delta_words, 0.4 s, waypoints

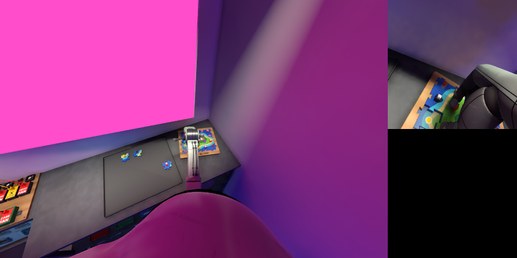R -46 791 566, -5 100 4, -5 -4 100, 18, tips 19 30 149, 20 82 150, 8 52 88, -13 49 79. Base. Head 9 50. Camera 868, 0 76 65, 100 0 0

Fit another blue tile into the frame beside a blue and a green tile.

R left 135 down 1 near 28 cw 3 tipright 1 close 1t500500500i500499500m500499501r500500500 B500500500
